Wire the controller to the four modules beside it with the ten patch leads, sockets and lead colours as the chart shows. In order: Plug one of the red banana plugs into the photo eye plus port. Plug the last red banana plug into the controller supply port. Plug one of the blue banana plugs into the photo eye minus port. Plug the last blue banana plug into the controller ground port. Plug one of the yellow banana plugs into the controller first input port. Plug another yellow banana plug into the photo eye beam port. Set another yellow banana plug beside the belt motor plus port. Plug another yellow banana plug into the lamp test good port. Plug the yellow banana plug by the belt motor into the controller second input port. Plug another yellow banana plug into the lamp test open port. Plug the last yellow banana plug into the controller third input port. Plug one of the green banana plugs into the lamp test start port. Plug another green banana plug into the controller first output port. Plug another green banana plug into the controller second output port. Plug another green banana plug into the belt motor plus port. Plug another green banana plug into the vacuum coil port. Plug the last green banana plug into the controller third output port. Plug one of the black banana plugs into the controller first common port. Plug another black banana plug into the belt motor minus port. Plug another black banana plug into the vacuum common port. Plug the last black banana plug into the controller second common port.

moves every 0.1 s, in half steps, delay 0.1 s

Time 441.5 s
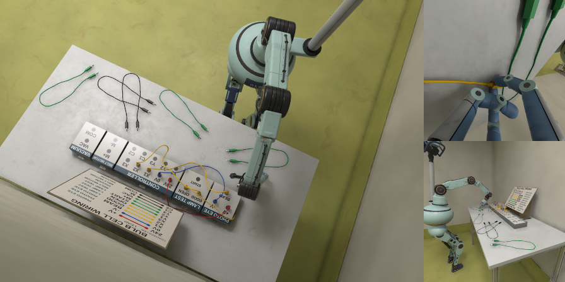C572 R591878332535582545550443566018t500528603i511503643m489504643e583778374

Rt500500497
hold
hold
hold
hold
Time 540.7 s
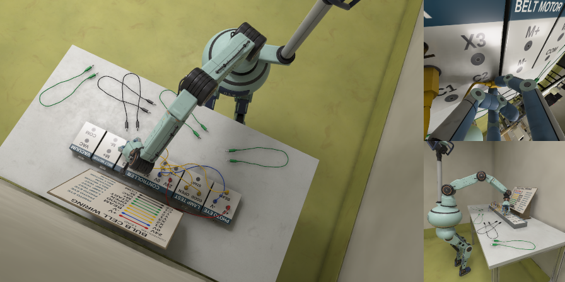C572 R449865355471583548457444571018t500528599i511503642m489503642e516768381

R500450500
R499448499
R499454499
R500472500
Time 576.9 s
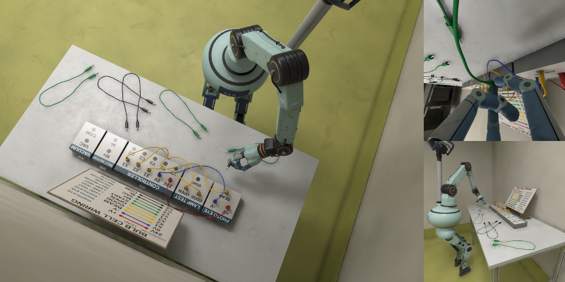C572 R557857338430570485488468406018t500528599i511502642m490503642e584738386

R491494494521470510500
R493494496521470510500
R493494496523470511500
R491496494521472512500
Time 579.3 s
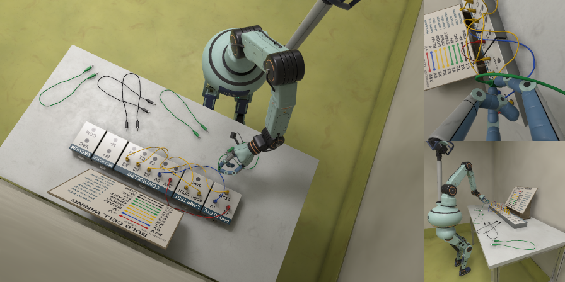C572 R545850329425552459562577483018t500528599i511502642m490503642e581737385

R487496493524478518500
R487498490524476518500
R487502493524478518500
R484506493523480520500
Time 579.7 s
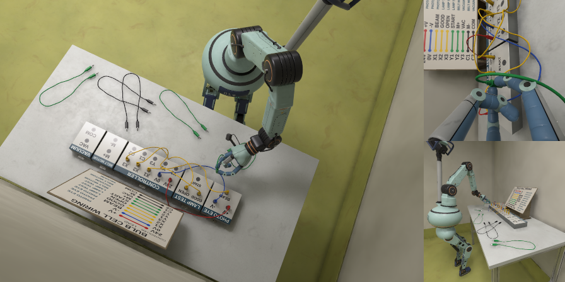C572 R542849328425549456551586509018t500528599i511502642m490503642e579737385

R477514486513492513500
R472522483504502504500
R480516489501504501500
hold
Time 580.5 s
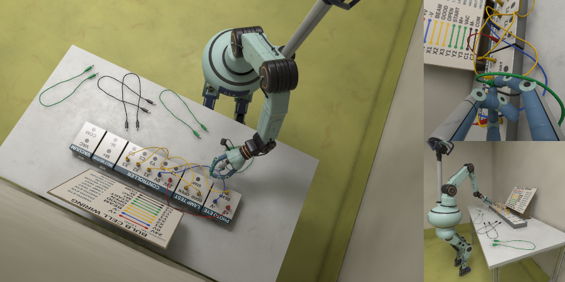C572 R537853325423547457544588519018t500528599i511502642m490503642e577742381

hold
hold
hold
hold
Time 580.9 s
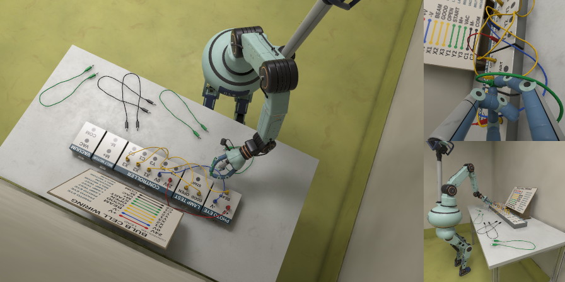C572 R537853325423547457544588518018t500528599i511502642m490503642e577742381

hold
hold
hold
R477502495503498500500
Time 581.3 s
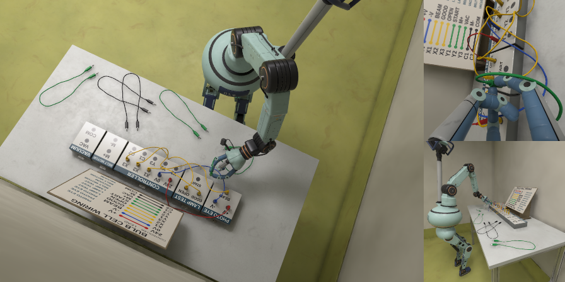C572 R537853325423547457544588518018t500528599i511502642m490503642e577742381

R456506491504498501500
R452508489504498501500
R459510491504498501500
R467510493504498501500
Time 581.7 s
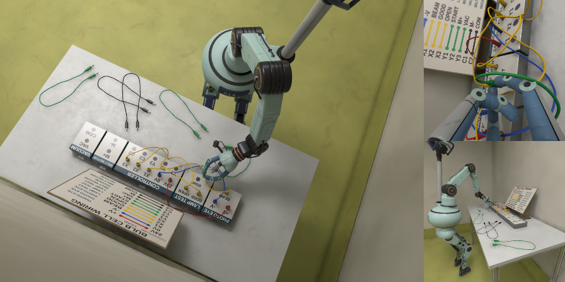C572 R527854323423548458543588522018t500528599i511502642m490503642e571743379

R476512496
hold
R497502500500498500500
hold
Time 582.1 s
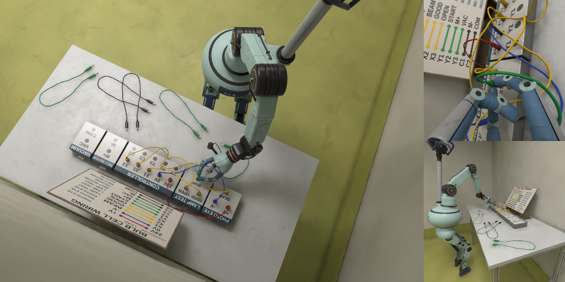C572 R524856322423548458542588523018t500528599i511502642m489502642e569744378

R500500500
hold
R500504500
R500508500
R500510500
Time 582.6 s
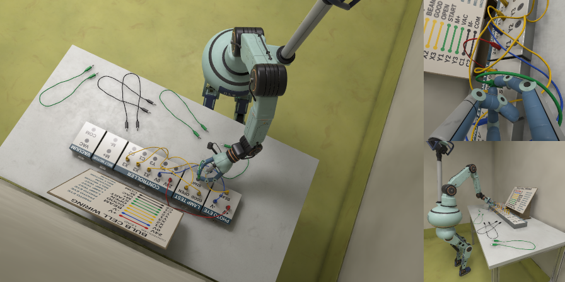C572 R524857322423548457542588524018t500528599i511502642m489502642e569745378

R500508500
R500508500
R500510500
R500510500
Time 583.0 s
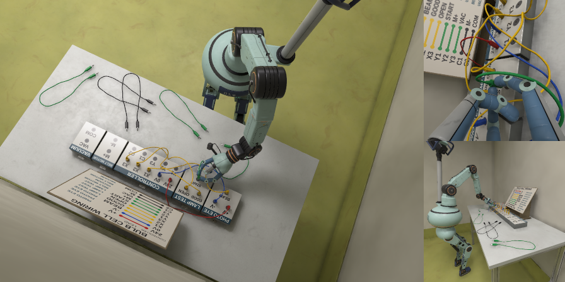C572 R524859322423548457542588524018t500528599i511502642m490503642e569746376

R500510500
R500506500
hold
hold
R500502500
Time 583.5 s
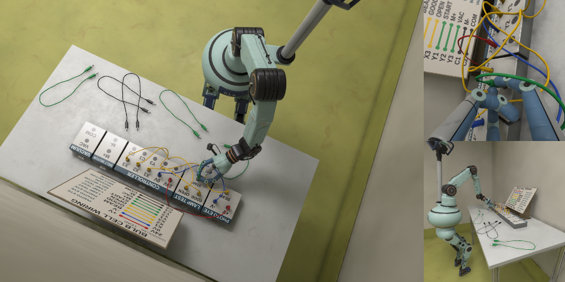C572 R524860322423548457542588524017t500528599i511502642m490502641e569748375

R500504500501500499500
R500510500
R499512499
hold
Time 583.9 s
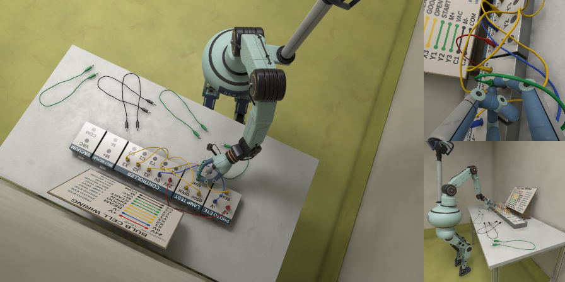C572 R524861322424549458542587524017t500528599i512501642m490501641e569748375

R500504500
hold
hold
Ri499502499m500502500
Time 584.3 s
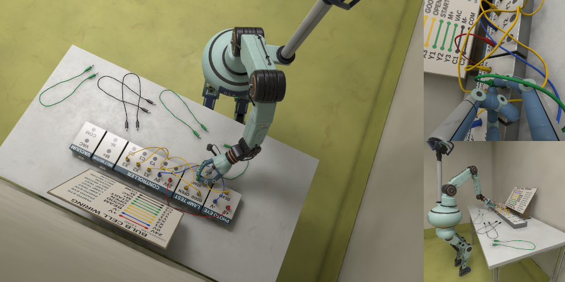C572 R524862322424549458542587524017t500528599i511501642m490501641e569749374

Ri506504499m494504499
hold
Ri506503499m494503499
Rt500500501i505505503m493505504
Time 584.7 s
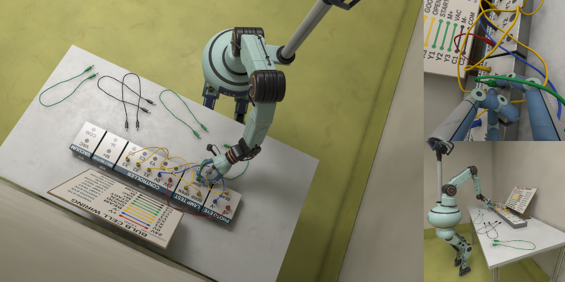C572 R524862322424549458542587524025t500528599i517504640m484505640e569749374

Ri500504503m499504503
Rt500500502i497502503m502502503
Ri497501502m503501502
Rt500500502i499501502m502501502
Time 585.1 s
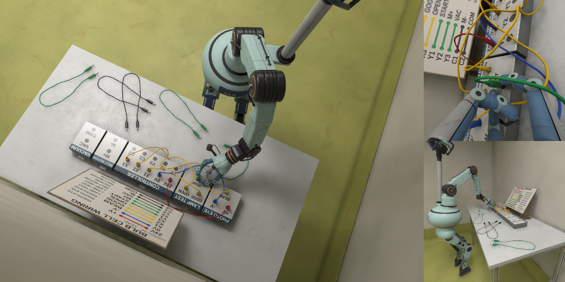C572 R524862322424549458542587524027t500528601i517508644m483508643e569749374

Ri501501503m500501503
hold
hold
R496476499499500501500
R493454499i499500500
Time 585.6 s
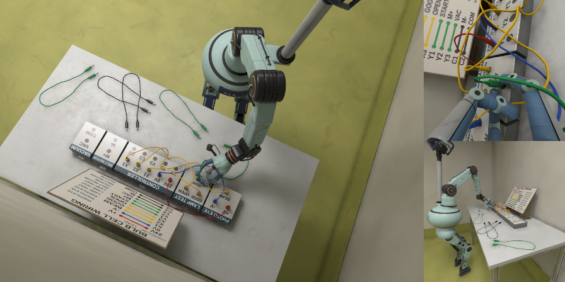C572 R524861322424549458542587524029t500528602i517509647m483509647e569749374

R494466500
hold
hold
R501500499
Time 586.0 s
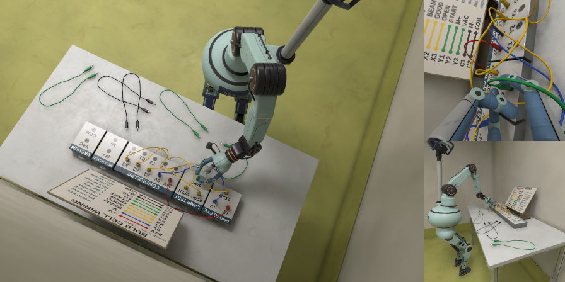C572 R523856322423548457542588524028t500528602i516509647m483509647e569744378

Ri494496500m506497500
Ri492496499m508496499
Ri491495498m509495498
Ri492495497m509495497
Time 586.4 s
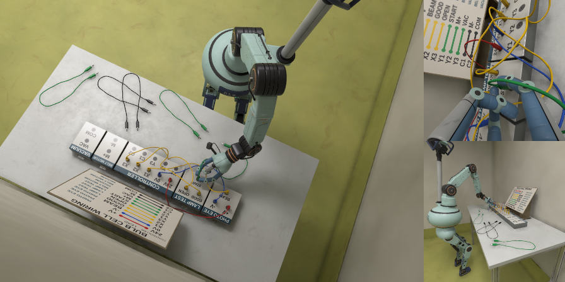C572 R523856322423548457542588524020t500528602i511506646m489506647e569744378

Ri492496497m509495497
Ri490495496m510495496
Ri489495495m512495494
Rt500500497i487495493m514495492
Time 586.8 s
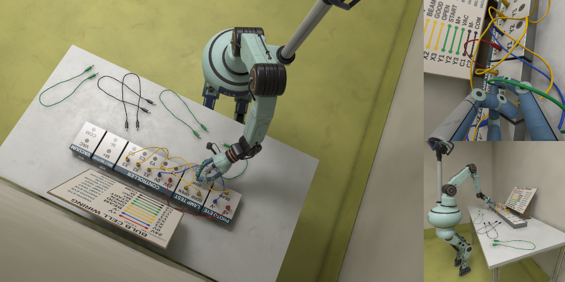C572 R523856322423548457542588524015t500528602i509504647m491504647e569744378

Ri485496492m515495492
Rm515496492
Ri484497491m516497491
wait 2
R500508500
R500518500
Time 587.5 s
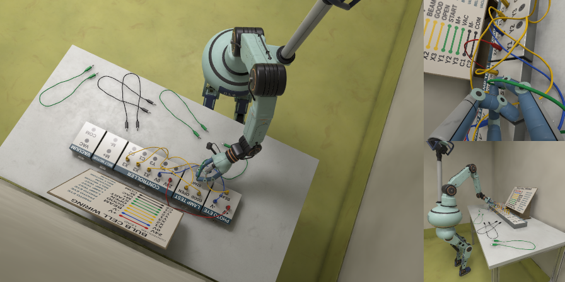C572 R523856322423548457542588523015t500528599i508503646m492504646e569745377

R500520500
R500520500
R501520501i493506499m508506499
R500520503t500499499i491508499m510507498
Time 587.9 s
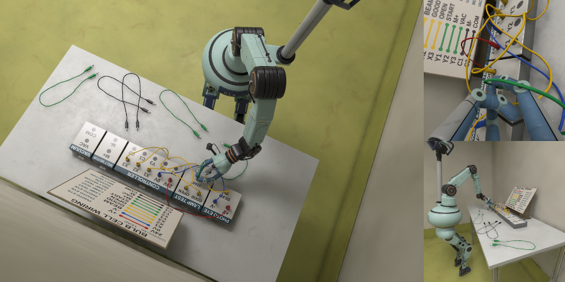C572 R523858322423547457542588523014t500528599i508497644m492497644e569747376

R501518501i490507499m511507498
R501512501i489506498m513506497
Rt500500501i487506497m514505496
Ri487505496m515504495
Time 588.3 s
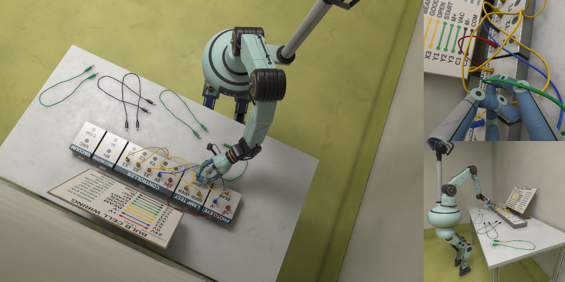C572 R524860322423547457541588523014t500527598i508497645m491497645e569748375

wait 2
R497492500
R496476499
R496480499
R497490500
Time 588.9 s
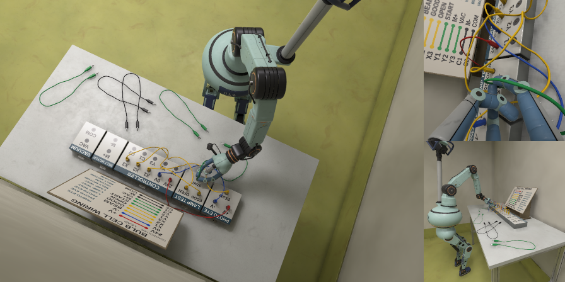C572 R524858322423548457542588524014t500527600i508503647m492503647e569746377

hold
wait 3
R500496500
hold
hold
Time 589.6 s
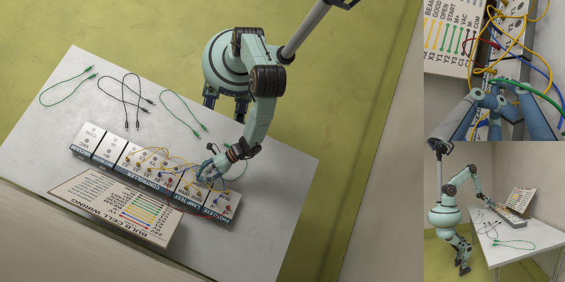C572 R523857322423548457542588524016t500527599i508507648m492507648e569745377

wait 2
Rt500500499i505503500m497502499
Ri506504500m494504500
Ri506503500m494503500
R500500503t500500501i507504500m494503500
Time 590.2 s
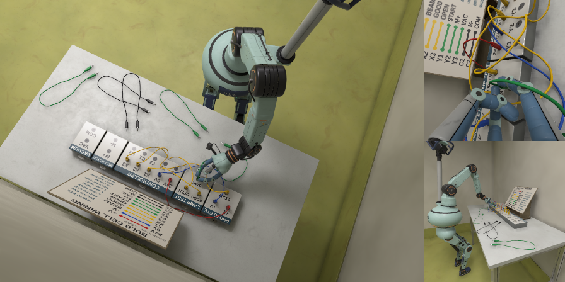C572 R523856321423548457542588523021t500527599i511509648m490508647e569745377

Ri506502500m493503500
Rt500501501i504501499m494502499
Rt500501502
Rt500501502i502500499
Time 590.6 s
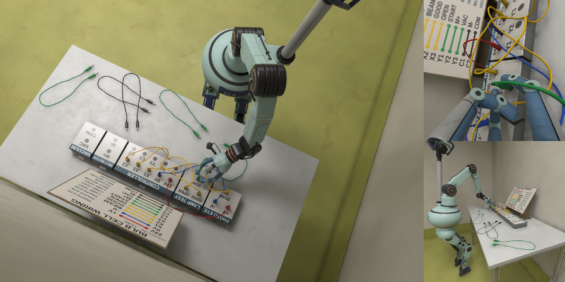C572 R523856322423548457542588523031t500528600i518512647m482512647e569745378

Rt500500502m499500500
Rt500500501i501500500
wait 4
R500502500
hold
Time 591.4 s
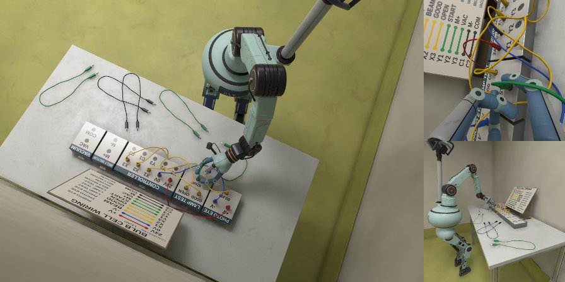C572 R523856322423548457542588524033t500528602i519512646m480512647e569745378

hold
hold
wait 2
R519490510
R537478519
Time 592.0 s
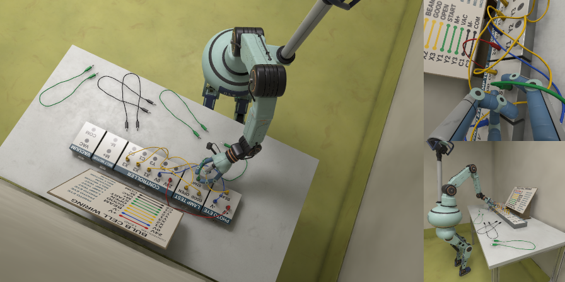C572 R523857322423548457542588524033t500528602i519512646m480512647e569745377

R547470526
R550468529
R547472526
R540476522
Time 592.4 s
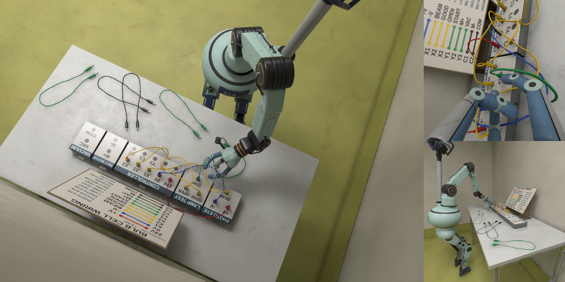C572 R533851327423548457542588523033t500528602i519512646m480512647e574739383

R523486511
hold
hold
hold
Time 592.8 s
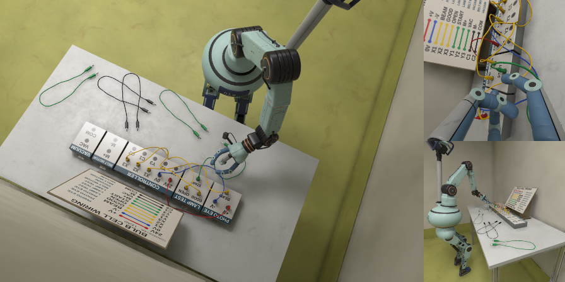C572 R539848330423548457542588524033t500528602i519512646m480512647e577736386

B499501500
B491503500
R501498501 B478508500
R502496507499500501500 B464513500
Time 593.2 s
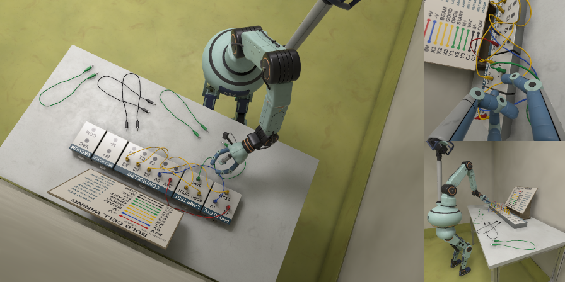C572 R539848331423548458542588524033t500528602i519512646m480512647e578736387

B453517500
B449518500
B453517500
B463513501
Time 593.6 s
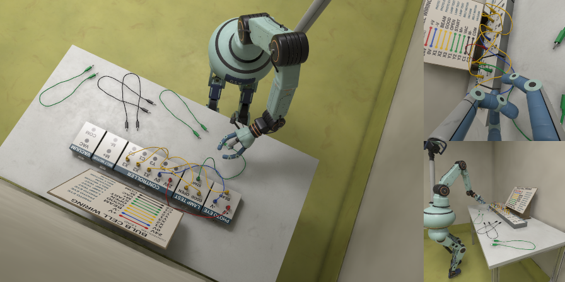C572 R548847350423547457541588523033t500528602i519512646m480512647e587736405

B476509501
hold
hold
hold
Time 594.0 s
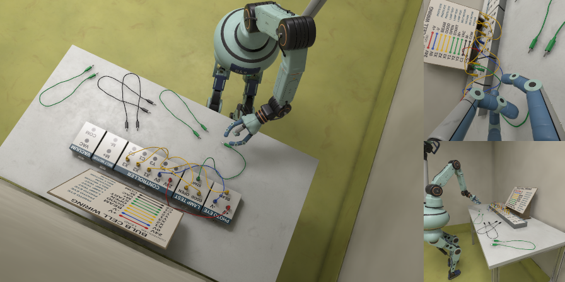C572 R554847361423547457541588523033t500528602i519512646m480512647e592736416

hold
hold
hold
hold
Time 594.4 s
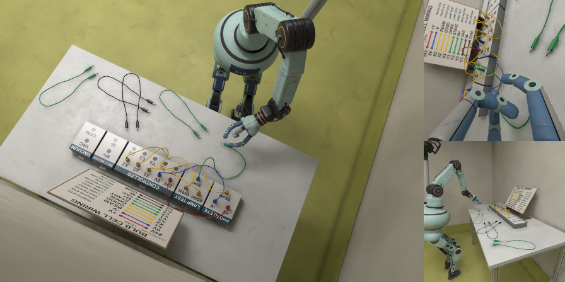C572 R553847360423548457541588523033t500528602i519512646m480512647e592736415

hold
hold
R501504501490510493500
R503508500480520486500
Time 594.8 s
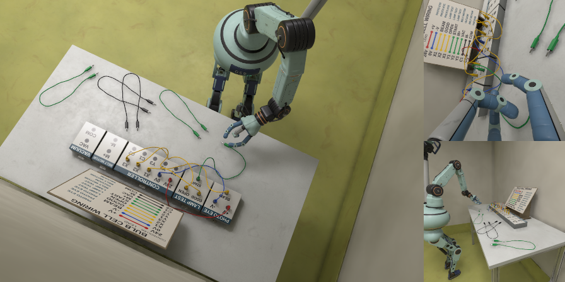C572 R553847360423548457541588523033t500528602i519512646m480512647e592736416

R504510499474524483500
R504510499474526483500
R503508500476526485500
R503508500476524485500
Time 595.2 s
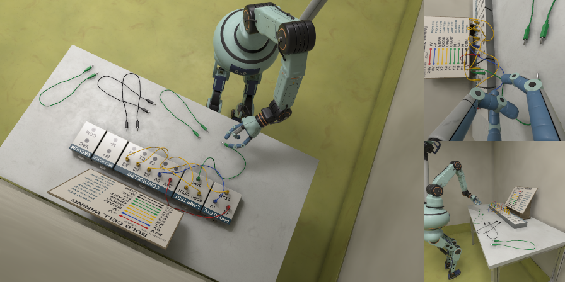C572 R554850360422550463555584497033t500528602i519512646m480512647e593738414

R503508500474524486500
R503508500474526486500
R504508499474526486500
R503508500476524488500
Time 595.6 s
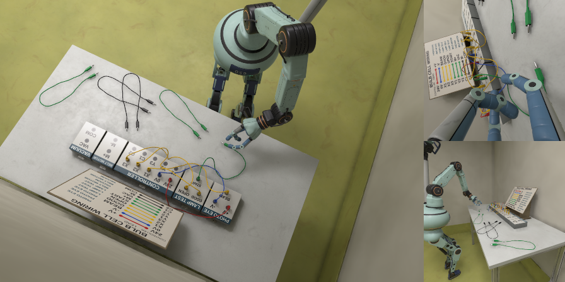C572 R554851360421551467560576473033t500528602i519512646m480512647e593739413

R503508500476524488500
R503508500474526486500
R503508500476526488500
R503506500476526488500
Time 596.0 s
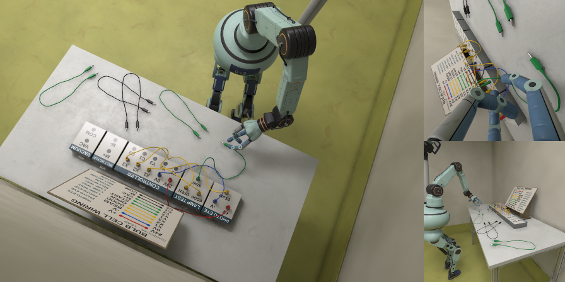C572 R555853360420553472559562448033t500528602i519512646m480512647e594741412

R503506500476526488500
R501508499474526489500
R501508499474526489500
R503506500476526490500
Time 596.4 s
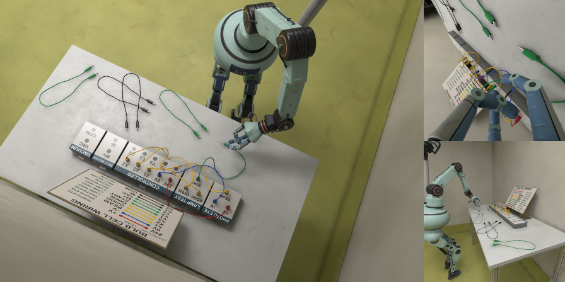C572 R556855360420556478551544427033t500528602i519512646m480512647e594742411

R503506500476528490500
R503506500476528490500
R500506500476528490500
R501506499476526490500
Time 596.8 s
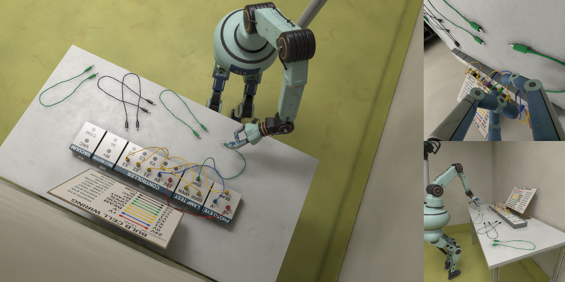C572 R556856361421559484537526411033t500528602i519512646m480512647e594743410

R503506500476526490500
R503506500476528490500
R501508499474528492500
R500508500476528493500
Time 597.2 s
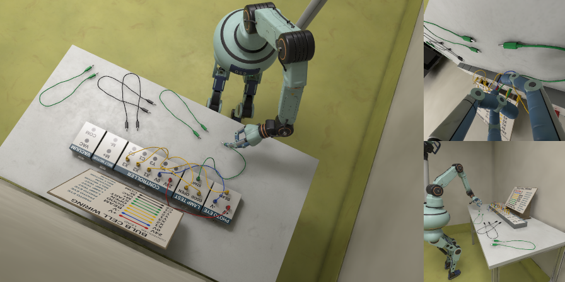C572 R557858361422562489518506402033t500528602i519512646m480512647e594744409

R501506501477528492500
R503506500477530492500
R501506499476530493500
R501506499476528493500
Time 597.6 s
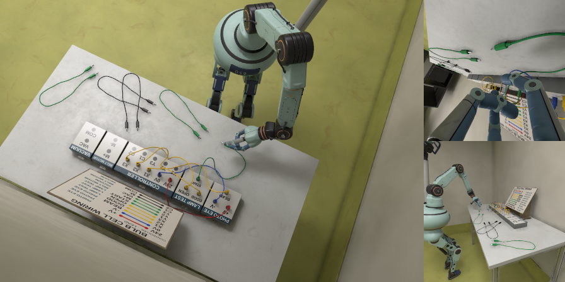C572 R557859361424565495496487401033t500528602i519512646m480512647e593745408

R503506500477528495500
R501506501477530495500
R503506500477530495500
R501506499477530495500
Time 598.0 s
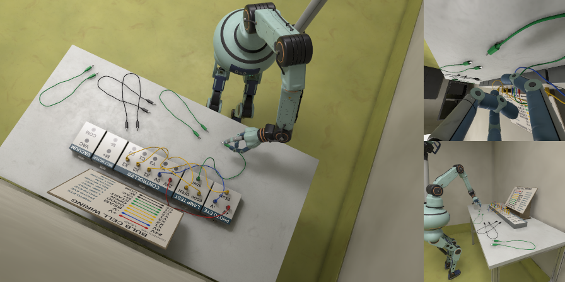C572 R558861361426567500473470408033t500528602i519512646m480512647e593746407

R503508500477530495500
R501508501477530495500
R500506500477532495500
R501506499479532496500
